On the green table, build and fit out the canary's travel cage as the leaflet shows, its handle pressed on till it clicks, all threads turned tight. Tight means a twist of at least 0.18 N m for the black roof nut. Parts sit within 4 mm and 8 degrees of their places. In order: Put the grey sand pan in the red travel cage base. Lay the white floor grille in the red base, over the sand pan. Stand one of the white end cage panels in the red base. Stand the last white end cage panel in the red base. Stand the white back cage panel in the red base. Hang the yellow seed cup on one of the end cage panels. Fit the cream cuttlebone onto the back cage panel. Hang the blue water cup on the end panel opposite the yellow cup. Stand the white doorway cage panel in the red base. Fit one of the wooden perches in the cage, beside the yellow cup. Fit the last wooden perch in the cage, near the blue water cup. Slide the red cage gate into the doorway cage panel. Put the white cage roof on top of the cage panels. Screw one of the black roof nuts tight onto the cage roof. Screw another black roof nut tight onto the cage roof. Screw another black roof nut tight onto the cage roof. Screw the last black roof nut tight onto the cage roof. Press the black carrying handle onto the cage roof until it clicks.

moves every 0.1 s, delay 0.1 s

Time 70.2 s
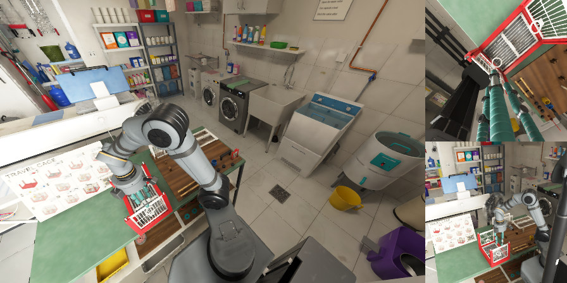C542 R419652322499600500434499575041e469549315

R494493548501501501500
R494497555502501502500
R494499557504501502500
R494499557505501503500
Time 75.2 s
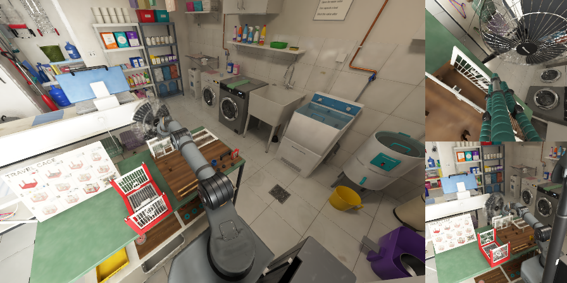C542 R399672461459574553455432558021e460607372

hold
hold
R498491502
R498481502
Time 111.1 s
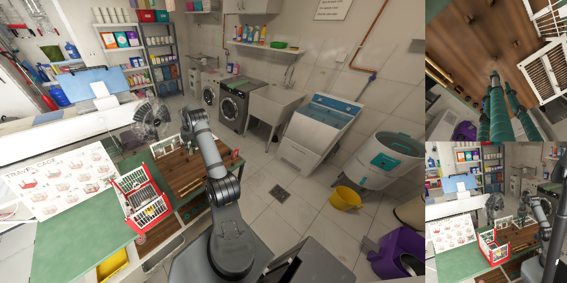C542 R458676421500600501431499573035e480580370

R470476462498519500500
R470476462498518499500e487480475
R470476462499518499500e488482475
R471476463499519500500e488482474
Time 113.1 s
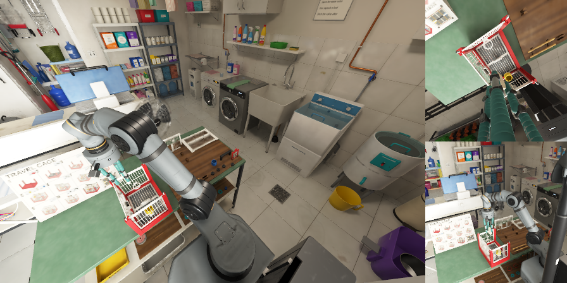C542 R391640338500600500564499577035e445556317

R487504484499509500500
R493504492500505501500
R496502496500502501500
R499500498
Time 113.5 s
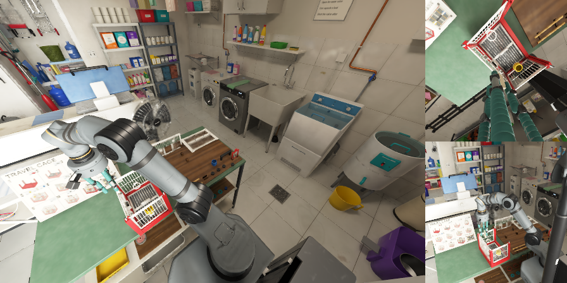C542 R384641330500600500575500566035e440558312

hold
hold
hold
hold
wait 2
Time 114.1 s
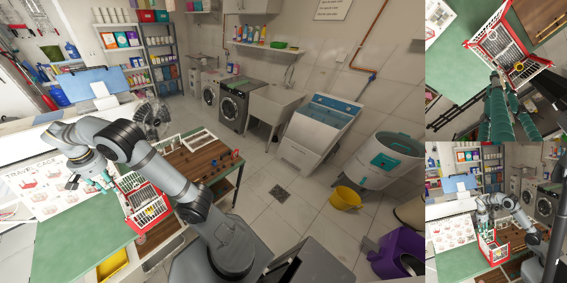C542 R384641329500600500575500566035e440558312

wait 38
R501507499
R502516498
R501528499
R500537500
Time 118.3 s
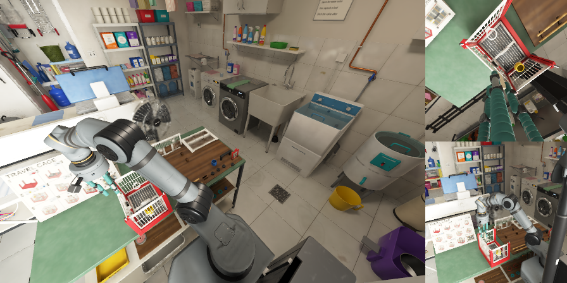C542 R384646329500600500575500566035e439558313

R500541500
R500539499
R500530499
R499520499
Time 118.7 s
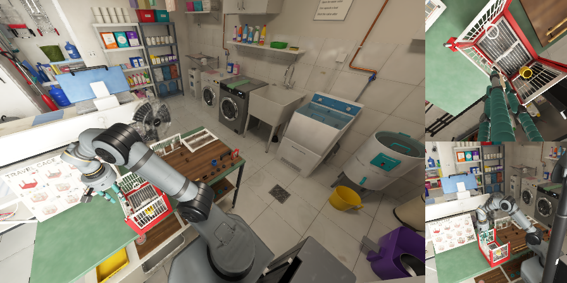C542 R384663328501600500575500566035e435563314

R498511498
R498505498
R499502499
hold
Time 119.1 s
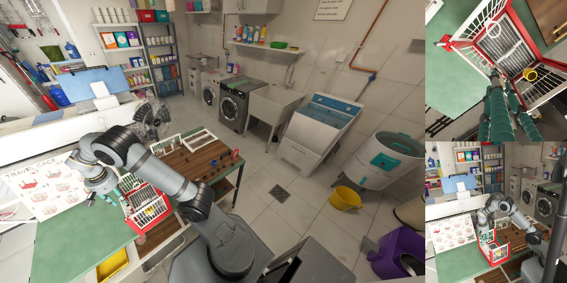C542 R384668328500600500575500566035e433565314

hold
hold
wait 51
R500504500
R500508500
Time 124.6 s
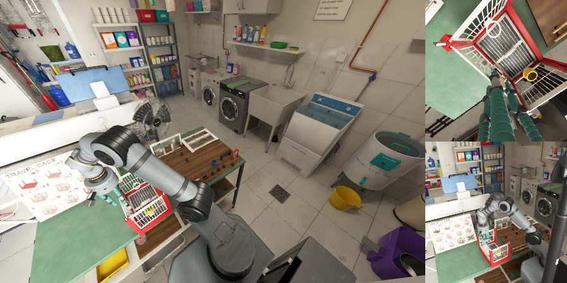C542 R384668328500600500575500566035e433565315

R500512501
R500513501
R500513500
R500512500
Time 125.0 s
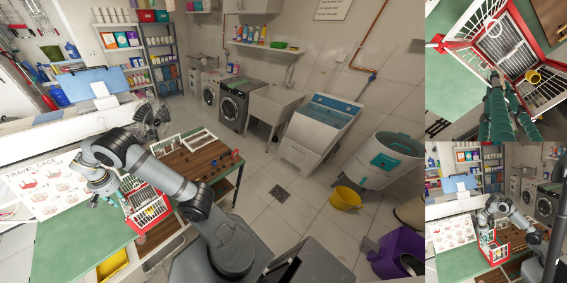C542 R384673328500600500575500566035e431567315

R500509500
R500506500
hold
hold
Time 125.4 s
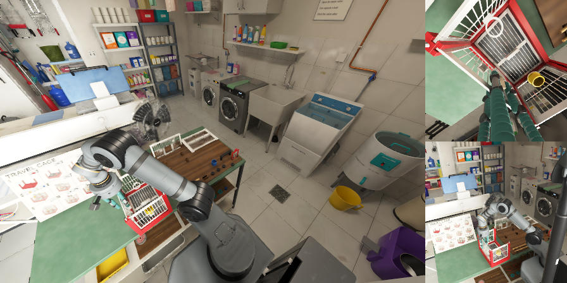C542 R384676328500600500575500566035e430569316

hold
hold
R500500500500500500513
hold
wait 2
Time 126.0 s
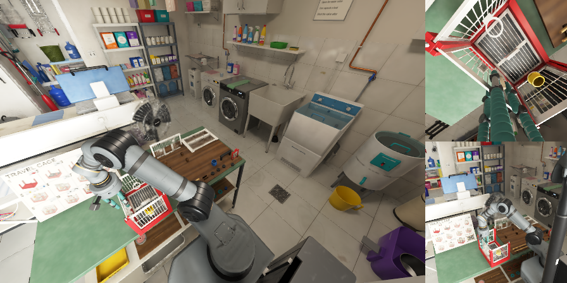C542 R384676328500600500575500566040e430568316

hold
hold
R500492500
R500482500
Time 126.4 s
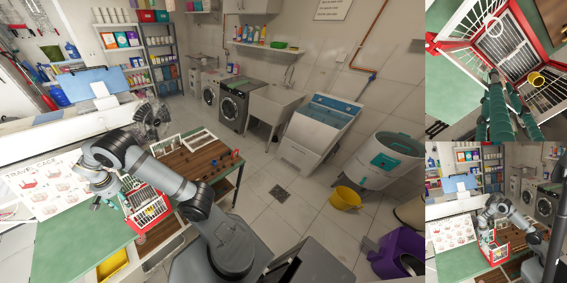C542 R384676328500600500575500566048e430568316

R500467500
R501456500
R502453501500501500500
R505458504500503499500
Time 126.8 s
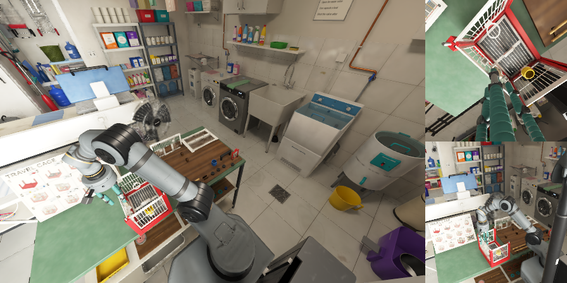C542 R384661328499600500575501566048e435563314

R514471511500509499500
R524484519500515499500
R535494527500520499500
R541498531500524499500
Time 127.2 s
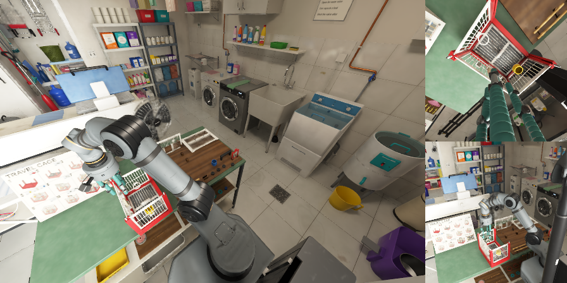C542 R391650334499600500585500553048e443557315

R544500533500525500500
R544500533500525500500
R543500533500526499500
R543501533500526499500
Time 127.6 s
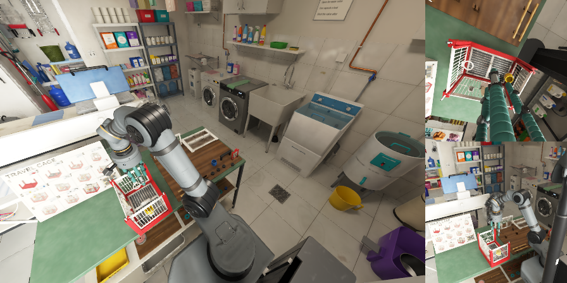C542 R410649348499600500599501517048e456552321

R543502532500525499500
R543504532500525500500
R542510532500525500500
R540516531500524499500
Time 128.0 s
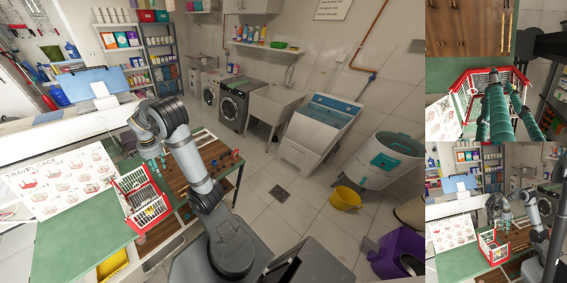C542 R429651362499600500598501479048e467550327

R539519530500523499500
R539520530500523499500
R540520531501524500500
R541521530501524500500
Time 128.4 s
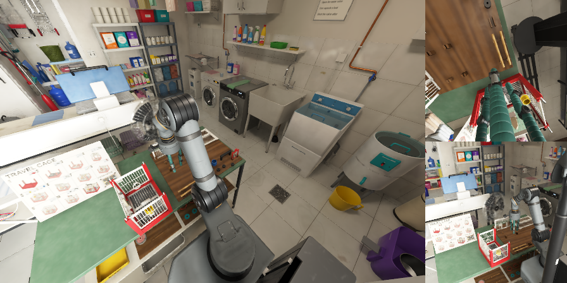C542 R446659376500600499584500446048e474551336

R540520530501523500500
R539520530500523500500
R539520530500523499500
R540521531501523499500
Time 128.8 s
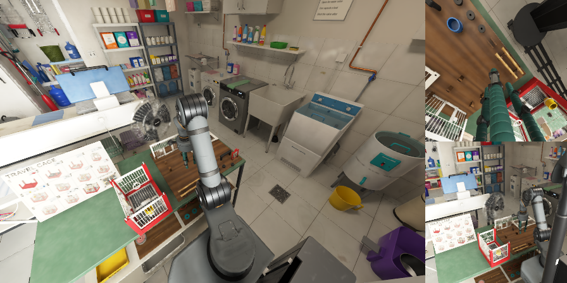C542 R464668389499600499559499419048e480555347

R540521530501523500500
R540520530501524500500
R539520531501524500500
R538520530501523499500
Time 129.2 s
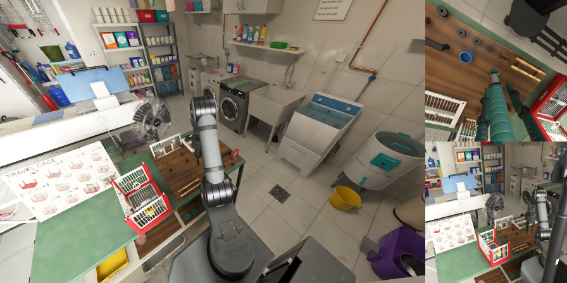C542 R481678402500600499527499404048e489562359

R537519528501522499500
R533517526501520500500
R526513520501515500500
R517508513501509499500
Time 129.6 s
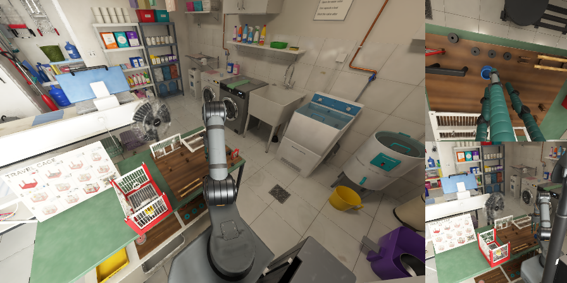C542 R496686413499600499496499400048e498571370

R509504507502505499500
R503502504
R501500502501501500500
hold
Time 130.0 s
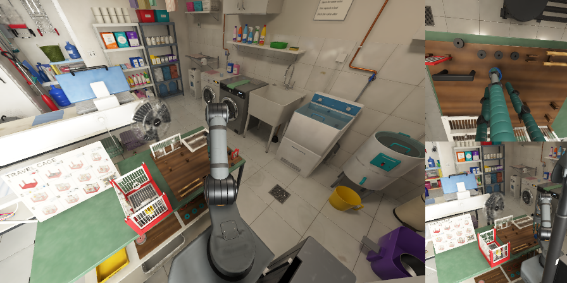C542 R500688416500600500489500401048e501574372

hold
hold
R500506500
R500513500
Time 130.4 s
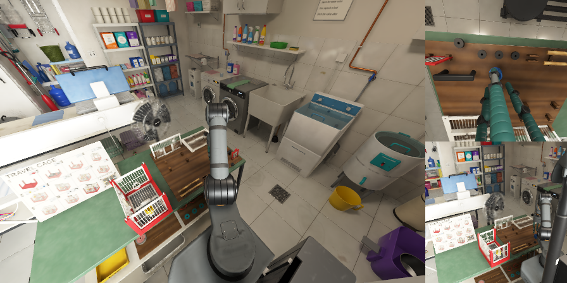C542 R500688416500600500488500401048e501574372

R500520500
R500523500
R500520500500500500500
R500514500
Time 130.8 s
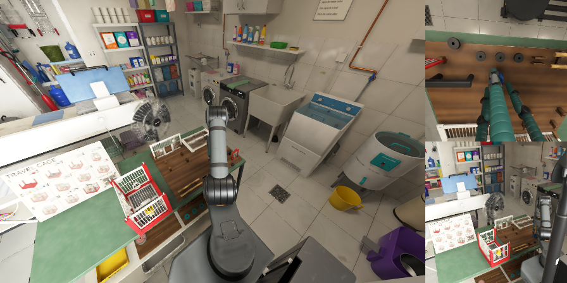C542 R500696416500600500489500401048e501579375

R500508500
R500505500
hold
hold
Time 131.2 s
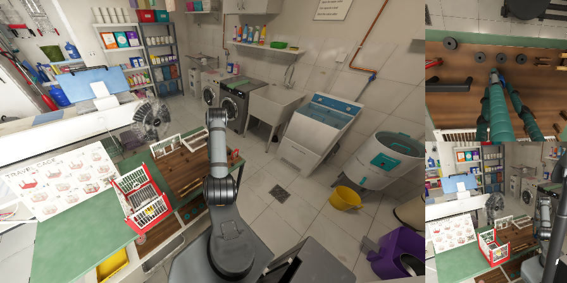C542 R500700416500600500488500401048e501582377

hold
R500500500500500500460
R500500500500500500460
R500500500500500500460
R500500500500500500460
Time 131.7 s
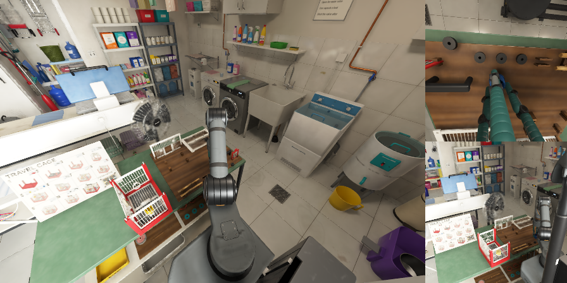C542 R500700416500600500488500401038e501582377

hold
hold
hold
hold
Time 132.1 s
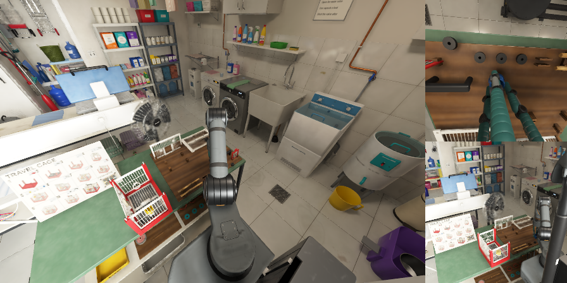C542 R500700416500600500488500401036e501582377

hold
hold
R498492499
R495483498
R486474493500501500500e494480489
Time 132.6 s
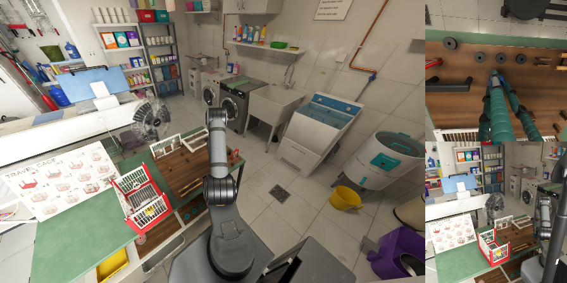C542 R500699416500600500488500401036e501581376

R475470488
R466471483499502500500
R459474480499502500500
R456476479499502500500
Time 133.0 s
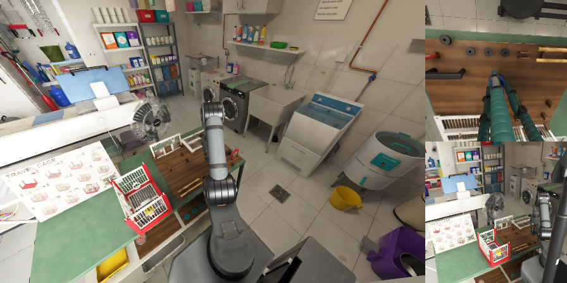C542 R490687412500600501487501401036e495571369

R456476479499502500500
R457476479499502500500
R458476479499502500500
R457476479500502500500
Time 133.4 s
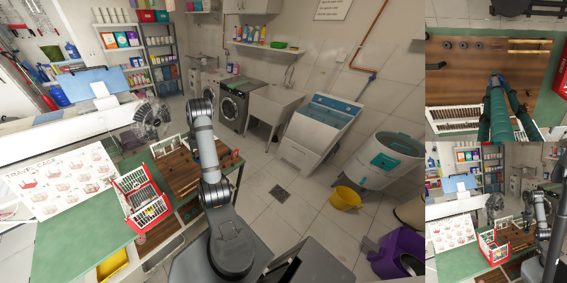C542 R471676403500600500483500401036e483563359

R457476479500502500500
R457476479499502500500
R457476479499503500500
R456477479
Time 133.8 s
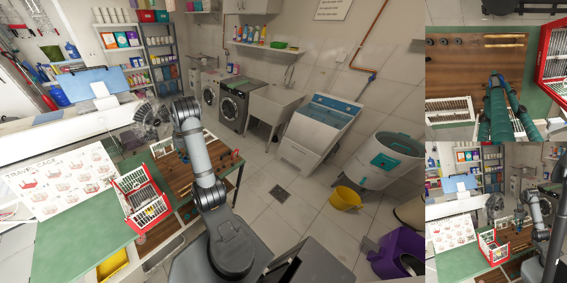C542 R453665393500600500480500402036e473558349

R456477479500502500500
R456476479500502500500
R457476480500502500500
R457476480499502500500
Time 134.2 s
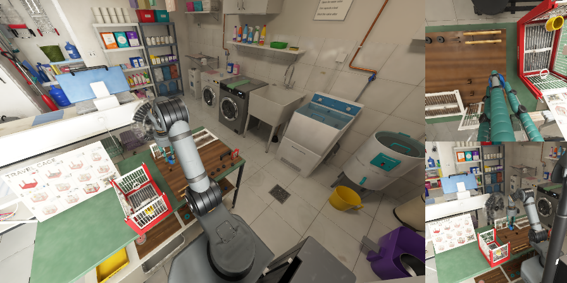C542 R434655384500600501477501403036e464556340

R457477479499502500500
R455482478500502500500
R453487477500503500500
R452493477500503500500
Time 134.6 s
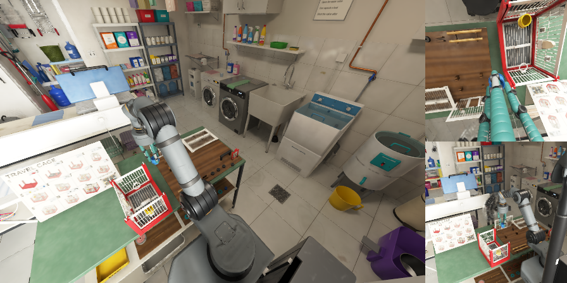C542 R415645375500600500473500404036e454557334

R452498478500502501500
R454502479500502501500
R459503481
R469504485500501501500
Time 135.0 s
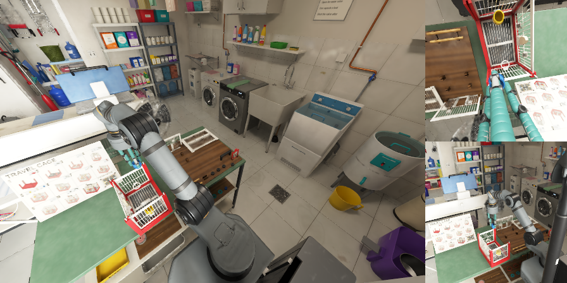C542 R394643365501600500470500405036e440564330

R480504490500501501500
R489502495
R495501498
R498501500
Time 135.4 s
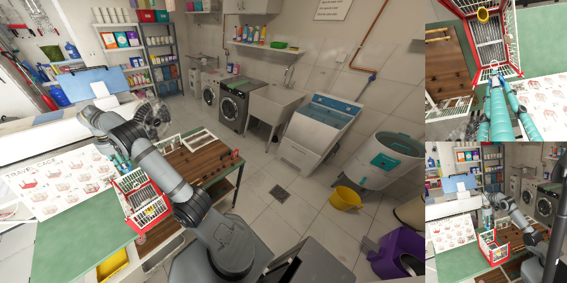C542 R384645360500600500468500405036e433569328

hold
hold
hold
hold
R500508501
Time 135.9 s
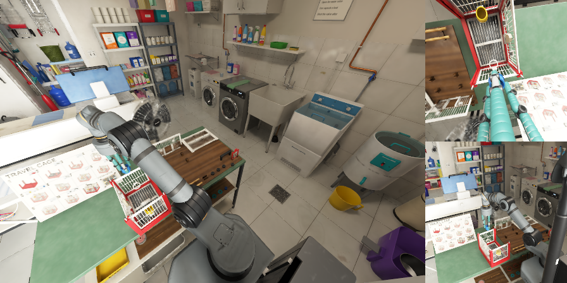C542 R384645360500600500468500405036e433569328

R499519501
R499534502
R499544501
R499548500
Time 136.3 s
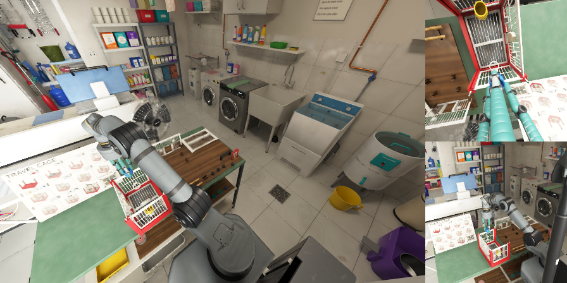C542 R384656361500600499468500405036e432571329

R500546500
R500537500e496512506
R500526501e498509505
R500514501e498505503
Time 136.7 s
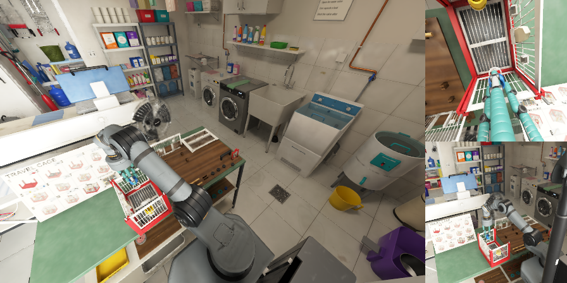C542 R384673361500600500468500405036e429576331

R501507500e499502502
R500503499
hold
hold
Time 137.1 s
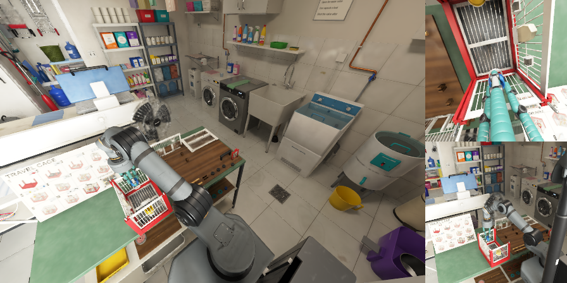C542 R384677361500600500468500405036e428578332

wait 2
R500505500
R500510500
R500513500
R500513500
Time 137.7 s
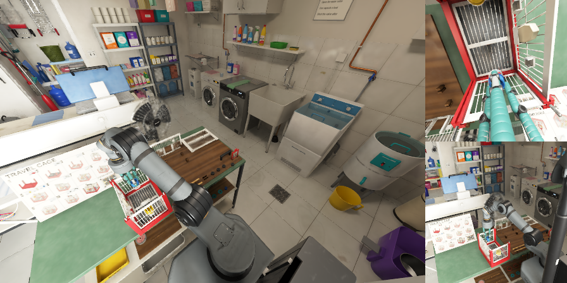C542 R383679361500600500468500405036e428579332

R500510500
R500505501
R500502501
hold
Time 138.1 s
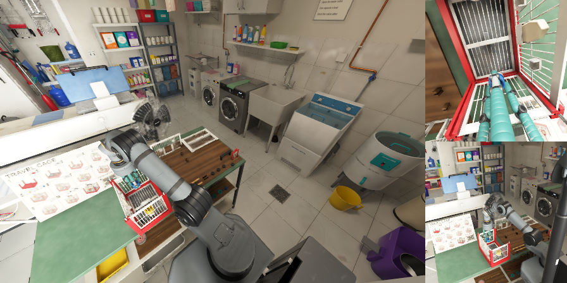C542 R384683361500600500468500405036e427581333

hold
R500500500500500500510
hold
hold
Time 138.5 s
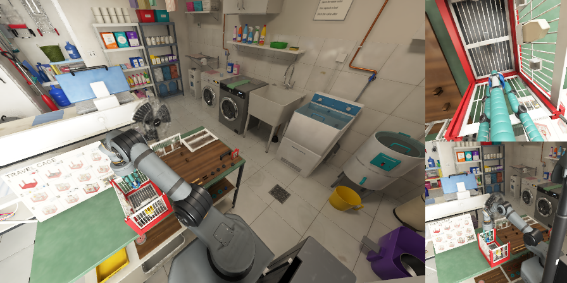C542 R384683361500600500468500405037e427581333

hold
hold
R499500502
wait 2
R500492502
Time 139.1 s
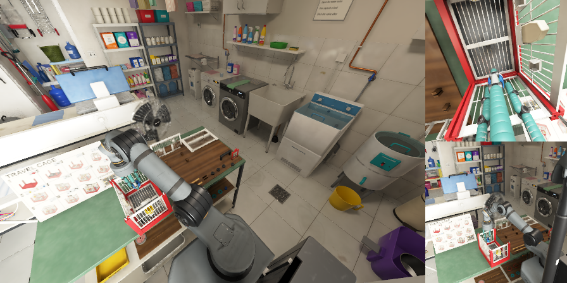C542 R383683361499600500468500405046e427580332

R500482502
R499466502
R500455500
R500448499500500499500
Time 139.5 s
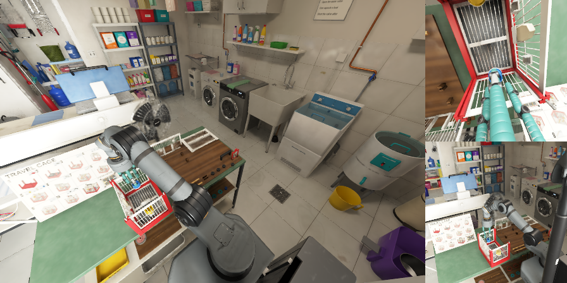C542 R383673361499600500468500405046e429577331

R501448501
R503456508
R506467517500500500500
R512481531501501500500
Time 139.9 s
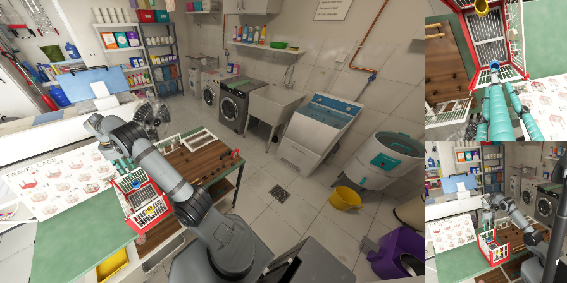C542 R384652363499600501468500405046e432571330

R517491543502502501500
R518497550502501502500
R519499552504501503500
R518503552505501504500
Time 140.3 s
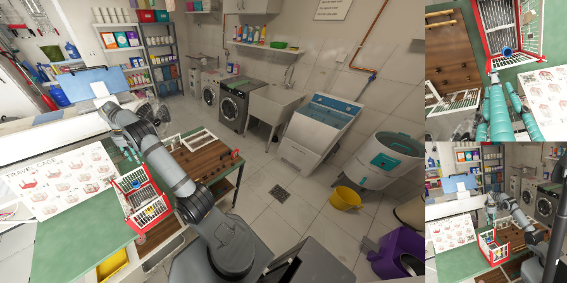C542 R391648382497600504466503406046e436574338

R517506550506501505500
R517509551508502506500
R517512551509502507500
R517513551509501507500
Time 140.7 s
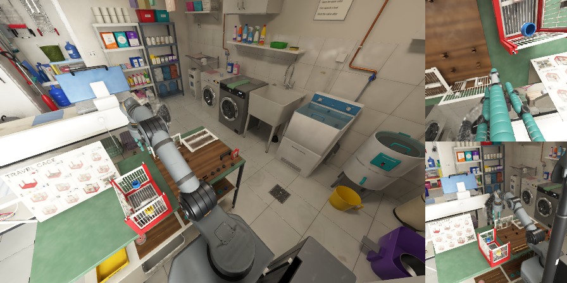C542 R399651404490599513464509407046e443577348

R517513551510501508500
R516514551511501509500
R516513550511501509500
R516512548511501509500
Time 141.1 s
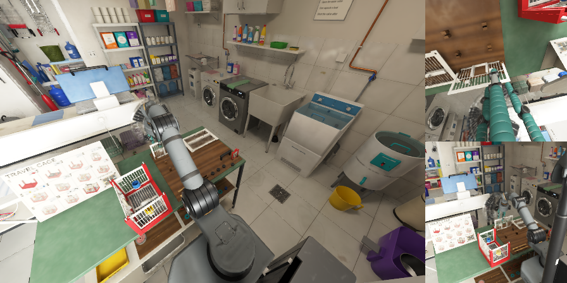C542 R406658426479594527461518409046e452578356

R515511544511501509500
R510508533509501508500e517501512
R506504522507501505500e513500508
R503502512504501503500e507500504
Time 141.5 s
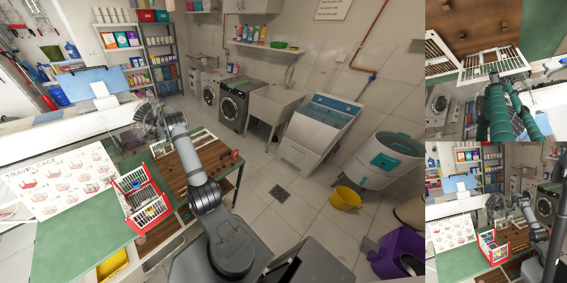C542 R412662442470587539458525413046e459580362

R501502505502500502500e503500501
hold
hold
hold
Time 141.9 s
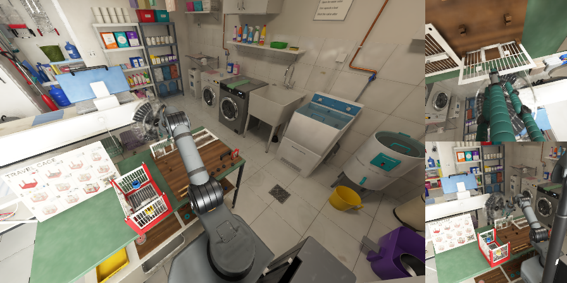C542 R413662445468585542457526414046e461581364

hold
R497505502
R494511503
R492517506
R491519508
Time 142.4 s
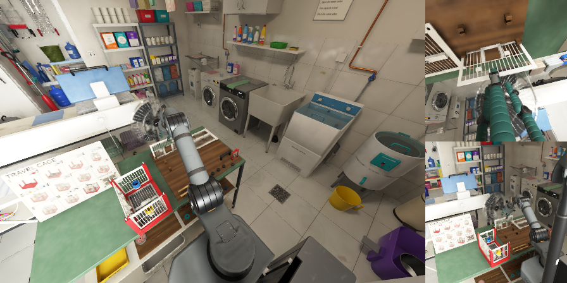C542 R412665445468585542457526414046e460583365

R493517507
R495511505
R497506503
R499503502
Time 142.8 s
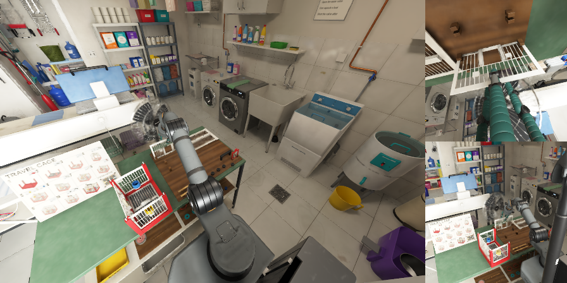C542 R409672448468585542457526414046e458591367

hold
R500500501
hold
hold
R500500500501500500460
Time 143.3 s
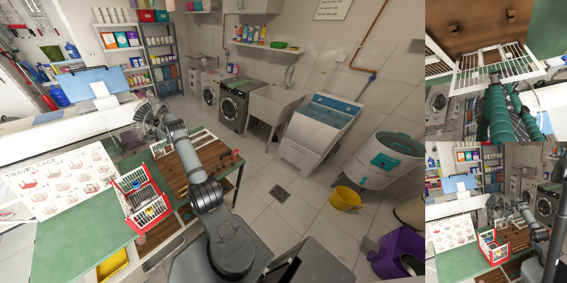C542 R408673449468585542457526414046e458592368

R500500500501500500460
R500500500500500500460
R500500500499500500461
hold
